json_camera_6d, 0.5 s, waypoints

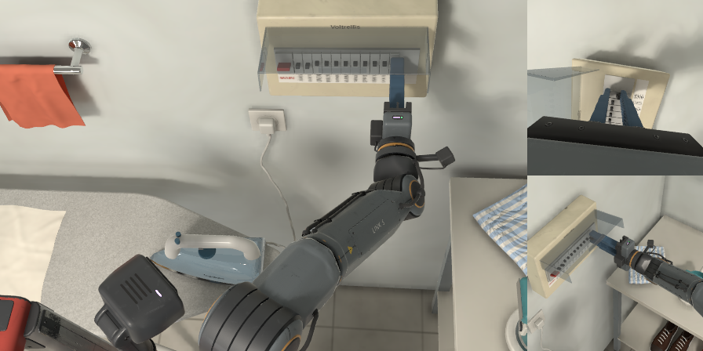R 247 -195 1340, 10 -86 49, 12 50 86, 25. Camera 2463, -11 -50 -86
{"arm": {"position": [0.247, -0.195, 1.340], "rotation": [0.988, 0.029, -0.151, 0.116, 0.502, 0.857], "gripper": 0.025}}

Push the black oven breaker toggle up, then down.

{"arm": {"position": [0.246, -0.198, 1.336], "rotation": [0.988, 0.029, -0.150, 0.116, 0.499, 0.859], "gripper": 0.024}}
